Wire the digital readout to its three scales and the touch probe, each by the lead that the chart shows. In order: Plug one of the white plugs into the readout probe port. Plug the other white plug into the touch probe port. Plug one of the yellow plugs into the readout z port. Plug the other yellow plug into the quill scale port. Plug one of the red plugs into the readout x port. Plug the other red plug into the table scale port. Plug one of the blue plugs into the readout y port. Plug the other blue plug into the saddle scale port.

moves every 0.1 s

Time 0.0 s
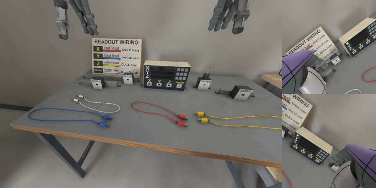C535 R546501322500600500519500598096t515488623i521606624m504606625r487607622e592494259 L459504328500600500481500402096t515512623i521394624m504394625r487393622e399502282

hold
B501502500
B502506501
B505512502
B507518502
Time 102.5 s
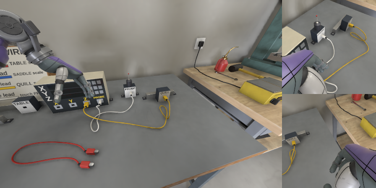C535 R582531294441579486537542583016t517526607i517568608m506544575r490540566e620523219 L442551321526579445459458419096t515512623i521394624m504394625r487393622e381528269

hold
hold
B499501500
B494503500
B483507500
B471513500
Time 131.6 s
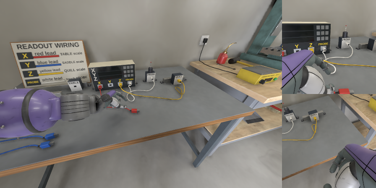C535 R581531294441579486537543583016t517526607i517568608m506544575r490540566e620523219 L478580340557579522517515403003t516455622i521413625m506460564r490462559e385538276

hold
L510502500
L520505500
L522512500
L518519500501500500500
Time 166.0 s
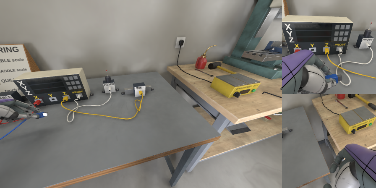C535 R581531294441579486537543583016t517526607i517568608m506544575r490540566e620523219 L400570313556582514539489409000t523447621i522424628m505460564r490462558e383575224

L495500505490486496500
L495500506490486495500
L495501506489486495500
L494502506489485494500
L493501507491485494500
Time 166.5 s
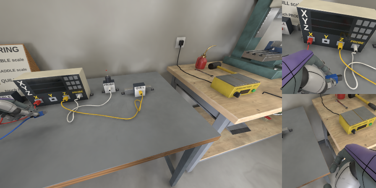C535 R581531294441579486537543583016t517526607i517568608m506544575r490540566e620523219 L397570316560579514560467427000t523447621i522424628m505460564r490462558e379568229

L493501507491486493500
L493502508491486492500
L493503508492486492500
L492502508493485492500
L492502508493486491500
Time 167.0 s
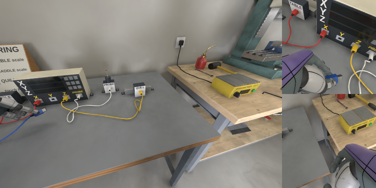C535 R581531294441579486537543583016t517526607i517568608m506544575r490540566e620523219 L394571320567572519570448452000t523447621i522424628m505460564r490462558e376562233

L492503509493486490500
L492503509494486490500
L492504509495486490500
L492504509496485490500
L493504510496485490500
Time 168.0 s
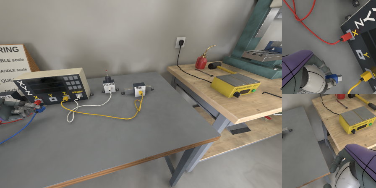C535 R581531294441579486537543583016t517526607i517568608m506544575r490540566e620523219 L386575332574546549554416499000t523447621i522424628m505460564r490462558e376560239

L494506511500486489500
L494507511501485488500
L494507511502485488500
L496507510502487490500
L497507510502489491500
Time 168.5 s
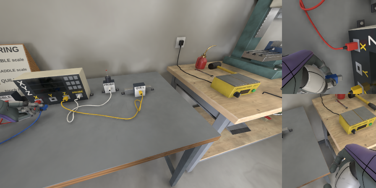C535 R581531294441579486537543583016t517526607i517568608m506544575r490540566e620523219 L382578339567530568533406509000t523447621i522424628m505460564r490462558e378565239

L495508513502492494500
L494509515501495497500
L496505510
L499501503
hold
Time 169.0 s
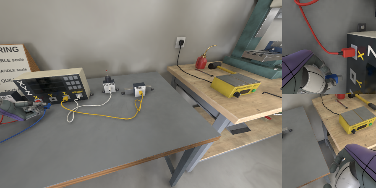C535 R581531294441579486537543583016t517526607i517568608m506544575r490540566e620523219 L380581344563525574527404510000t523447621i522424628m505460564r490462558e379566242

hold
L500500504500499499500
L500500508500498499500
L500500510
L499500509500499500500
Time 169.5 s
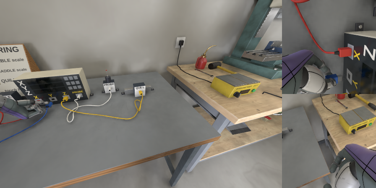C535 R581531294441579486537543583016t517526607i517568608m506544575r490540566e620523219 L380581347561524575526404510000t523447621i522424628m505460564r490462558e379565244

L499500509
L498500509
L498500509e498492506
L498500508e498492506
L498500506
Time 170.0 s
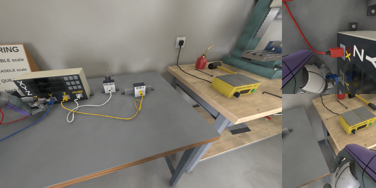C535 R581531294441579486537543583016t517526607i517568608m506544575r490540566e620523219 L379581352561524575526404510000t523447621i522424628m505460564r490462558e378561248

L498500505
hold
hold
hold
L500499504
L499499506
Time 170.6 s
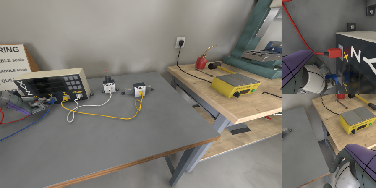C535 R581531294441579486537543583016t517526607i517568608m506544575r490540566e620523219 L379581353561525575526404511000t522447621i521423628m505460564r490462558e378560249

L499499507
L500499507
hold
hold
L501500503
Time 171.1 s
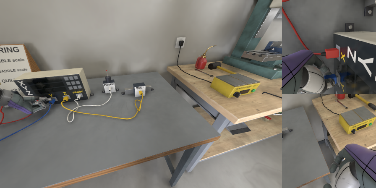C535 R581531294441579486537543583016t517526607i517568608m506544575r490540566e620523220 L379581355561525575526404511000t521446621i521423628m505460564r490462558e378559251

L501500501
hold
hold
L500500502t497501500i500498500
Lt494505500i500483499
Lt493507500i500478498
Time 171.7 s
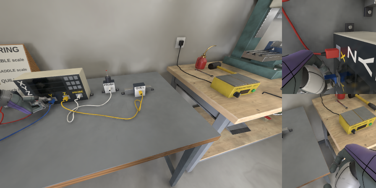C535 R581531294441579486537543583016t517526607i517568608m506544575r490540566e620523219 L379581354561525575526404510000t519448621i521418628m505460564r490462558e378560250

Lt494507500
Lt499504501i500501500
Lt502503502i500508501
Lt502502502i500509501
Lt500505502
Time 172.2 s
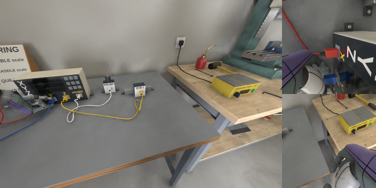C535 R581531294441579486537543583016t517526607i517568608m506544575r490540566e620523219 L379581354561524575526404510005t516455623i521409627m505460564r490462558e378560250

Lt499506501
Lt499506501
hold
Lt500502500
L500500499t500502500
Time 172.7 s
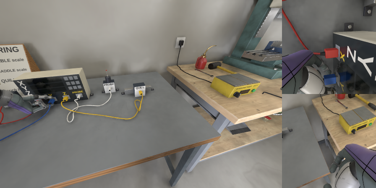C535 R581531294441579486537543583016t517526607i517568608m506544575r490540566e620523219 L379581354561524575526404510011t515462624i521412627m505460564r490462558e378560250

L497500497
L493500494
L490500492
L489500491
L492500493
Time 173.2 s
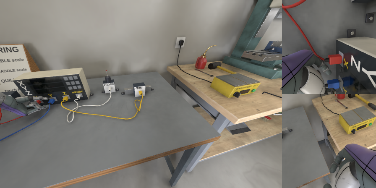C535 R581531294441579486537543583016t517526607i517568608m506544575r490540566e620523219 L375581351561524575526404510012t515463624i521413627m505460564r490462558e378560248

hold
hold
hold
L498498497497500505500t500520499i494497497m501497510r500498508
L498495494495500510500t501522493i494502489
L499494494493499513500t501517483i496506484r500498506
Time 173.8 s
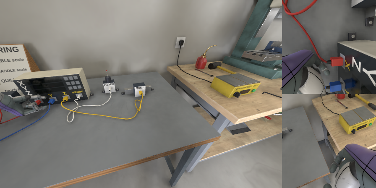C535 R581531294441579486537543583016t517526607i517568608m506544575r490540566e620523219 L374580349559531574532406514026t515477623i516414624m506458572r490461564e377558247

L500495496492499514500i500509484
L502497498491500515500t500500489i501509490
L504500499490500515500t500492496i501510496
L506502500491499515500t501490498i501510499
L507503502491499515500t500494499i500502499
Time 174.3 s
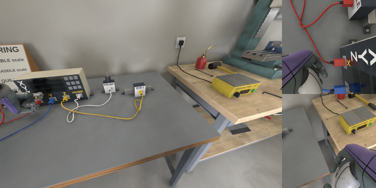C535 R581531294441579486537543583016t517526607i517568608m506544575r490540566e620523219 L375580348545558568556422529018t517477606i517430608m506457574r490460566e374546249

L508505503491500515500t501491497i502509496m500500498r500500498
L507506503492500515500t500502500i500504500m500500501r500499500e504428517
L507510503493499512500t500501501m500500501r500500501e511441521
L511513505494500508500t500501502r500500501e513467523
L509512506t501497501i500500501e510483517
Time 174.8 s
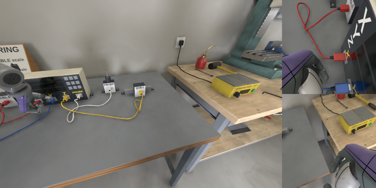C535 R581531294441579486537543582016t517526607i517568608m506544575r490540566e620523219 L379586349529576558573443539012t517474606i518435607m506457574r490460566e377518259

L507510504t501494498i501507498m500500499r500500499e505495510
L504506502t501485493i503516492m500500497r500500497
Lt499500500i500499500m500499500r500500501
Lt500504502i499493503m500500501r500500501
Lt500507504i498490505
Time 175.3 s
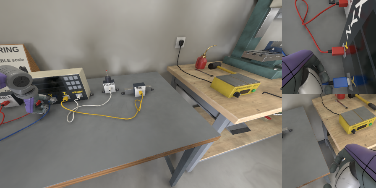C535 R581531294441579486537543583016t517526607i517568608m506544575r490540566e620523219 L381588351528576558573443539005t517468605i518439606m506456574r490460566e378516261

Lt500503501i499496501
Li500499500
L499500499
hold
hold
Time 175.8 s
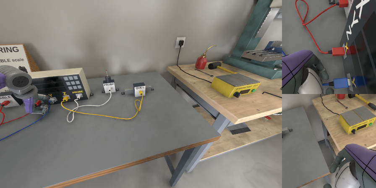C535 R581531294441579486537543583016t517526607i517568608m506544575r490540566e620523219 L380588350528576558573443539010t517471606i518435608m506457574r490460566e378517261

hold
L500499501t500495500i500505500
L500499502500499501500
L500499502i500505500
Li501505500
Lt500499500i501505500
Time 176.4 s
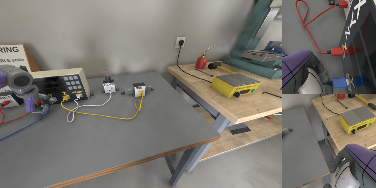C535 R581531294441579486537543583016t517526607i517568608m506544575r490540566e620523219 L380588351527577558573444539001t517466606i518442608m506457574r490460566e379516262

Lt500499500i500505500
Lt500498500i500505500
Lt500497500i500505499
Lt500501500i501506499
Lt501499499i501503498
Lt501495497i501506496m500500498r500500498
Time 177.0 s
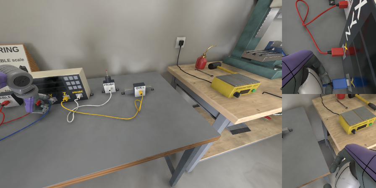C535 R581531294441579486537543583016t517526607i517568608m506544575r490540566e620523219 L380588351527577558573444539000t517465607i519446609m506457574r490460566e379516262

Lt501491496i501508495m500500497r500500497
L500500501m500500497r500500497
L499500503m500500497r500500497
L499500506m500500497r500500497
L499499508m500500497r500500497
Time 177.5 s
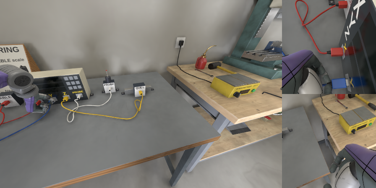C535 R581531294441579486537543583016t517526607i517568608m506544575r490540566e620523220 L380588352527577558573444540000t516463605i519447608m507457569r490460561e379515263

L499499509m500500497r500500497
L498498511m500500497r500499497
L498499511
L498498512m500500497r500499498
L497498514
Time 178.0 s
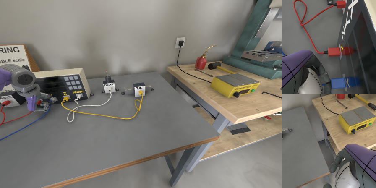C535 R581531294441579486537542583016t517526607i517568608m506544575r490540566e620523220 L380588354527577558573444540000t516463605i519446607m507457565r490459557e381514266

L497498514
L497498513m500499499r500499499
L498498509
L498498505
L499499501
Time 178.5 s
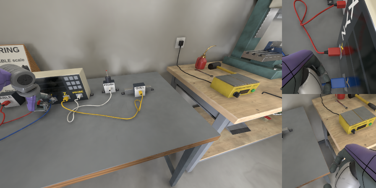C535 R581531294441579486537543583016t517526607i517568608m506544575r490540566e620523220 L380588354527577558573444540000t516462605i519446607m507456563r490458556e380515265

L500499498
hold
L501500500
hold
hold
Lt502495497i501506496r500500501
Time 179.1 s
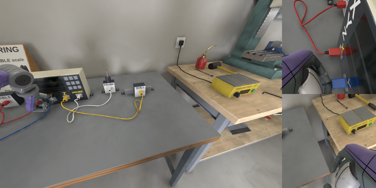C535 R581531294441579486537543583016t517526607i517568608m506544575r490540566e621523219 L380588352527576558573444539000t516463605i519447608m507456563r490457556e380515263

Lt501501499i500498498m500500505r500501504
L500500500t501509502i499488500m500501509r500503507
Lt500510502i498486500m500501506r500502507
Lt500512502i498487500r500501506
Li499494500m500500504
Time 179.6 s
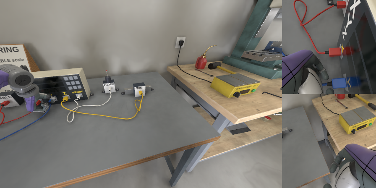C535 R581531294441579486537543583016t517526607i517568608m506544575r490540566e620523219 L380588353527576558573444539013t517473607i517433608m507457570r490460564e380515263

Lt501502499i500499500
Lt500499499
L499497498
L496491495
L494483491
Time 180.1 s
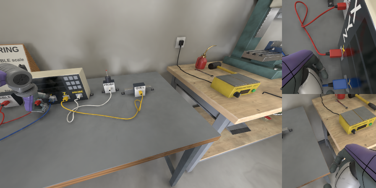C535 R581531294441579486537543583016t517526607i517568608m506544575r490540566e620523219 L379586352527577558573444539015t517475606i517432607m507457574r490460566e379516262

L493477488
L496472484
L500469480e488536478
L504471479500501500500e492563487
L507475480e500565498
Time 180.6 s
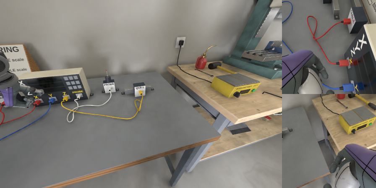C535 R581531294440579486537543583016t517526607i517568608m506544575r490540566e620523219 L378571343528576559573444538015t517475606i517432607m507457574r490460566e373533252

L503485482499499500500
L502493491
hold
hold
hold
B499503500
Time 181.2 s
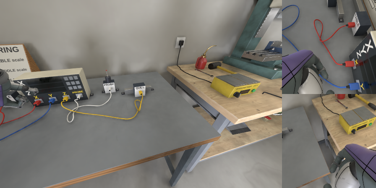C535 R581531294441579486537543583016t517526607i517568608m506544575r490540566e620523219 L379567338528577558573444539015t517475606i517432607m507457574r490460566e374543251

B497507500
B494511500
B492515501
B490519501
B489523501
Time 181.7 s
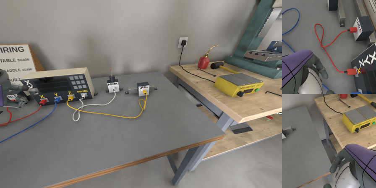C535 R581531294440579486537543583016t517526607i517568608m506544575r490540566e620523219 L379567338527577558573444539015t517475606i517432607m507457574r490460566e374543251

B487527500
B485529500
B484533501
B483535501
B482536501
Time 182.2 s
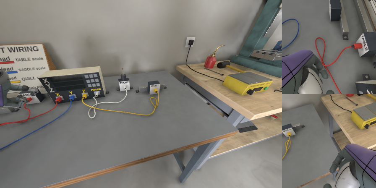C535 R581532294440579486537543583016t517526607i517568608m506544575r490540566e620523219 L379567338527577558573444539015t517475606i517432607m507457574r490460566e374543251

B482536501
B482537501
B481537501
B481537501
B482536501
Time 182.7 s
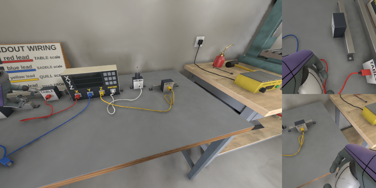C535 R581531294441579486537543583016t517526607i517568608m506544575r490540566e618523219 L379567338528577558573444539015t517475606i517432607m507457574r490460566e372543251

B483534500
B484532500
B486529501
B488526501
B489523500
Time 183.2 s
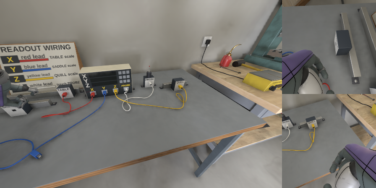C535 R581531294441579486537543583016t517526607i517568608m506544575r490540566e621523219 L379567338528577558573444539015t517475606i517432607m507457574r490460566e374543252

B490519500
B492515501
B495511501
B497506500
hold
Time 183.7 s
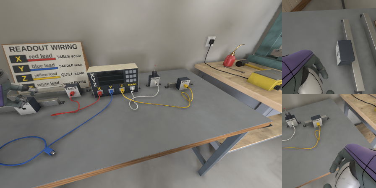C535 R581531294441579486537543583016t517526607i517568608m506544575r490540566e621523219 L379567338528577558573444539015t517475606i517432607m507457574r490460566e374543252

hold
hold
hold
hold
hold
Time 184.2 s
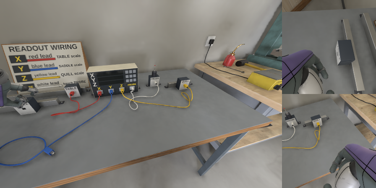C535 R581531294441579486537543583016t517526607i517568608m506544575r490540566e621523219 L379567338528577558573444539015t517475606i517432607m507457574r490460566e374543251

hold
Lt501493505i504509503m499503490r500502493
Lt501477504i504508503
Lt502475501i503502504
Lt502478500i500495505
Lt501489501i500494505
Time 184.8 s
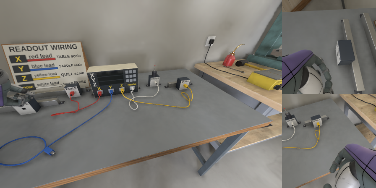C535 R581531294441579486537543583016t517526607i517568608m506544575r490540566e620523219 L379567338528577558573444539000t519451610i521436613m506460564r490462559e374543251

Lt500496504i500495505
Lt499500505i500495504
Lt499502505i500495504
Lt499503505i500494504
Lt499504504i500494503
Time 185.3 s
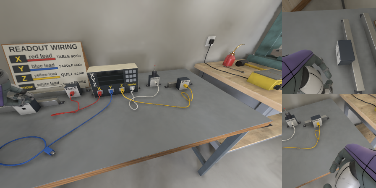C535 R581531294441579486537543583016t517526607i517568608m506544575r490540566e620523219 L379567338528577558573444539000t518449617i521427621m506460564r490462559e374543251

Lt499503503i500494503
Lt499504503i500494502
Lt499504503i500494502
Li500494502
Li500495502
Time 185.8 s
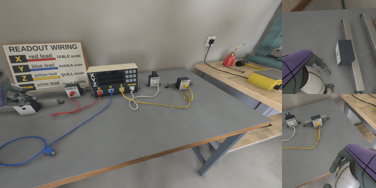C535 R581531294441579486537543583016t517526607i517568608m506544575r490540566e620523219 L379567338528577558573444539001t516455622i521416625m506460564r490462559e374543251

L501500500i500497501
hold
hold
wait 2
L503502500500503499500
L507504500499507498500
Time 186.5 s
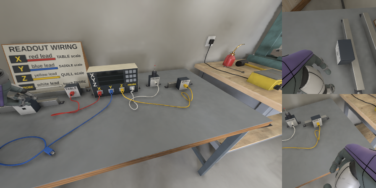C535 R581531294441579486537543583016t517526607i517568608m506544575r490540566e620523219 L380567338529576558573444538003t516455623i521413626m506460564r490462559e374543251

L511507500499511497500
L515509498499515497500e501509498
L519511497499520496500e501511496
L521511495500524494500e501514493
L524512493501527493500e502518492
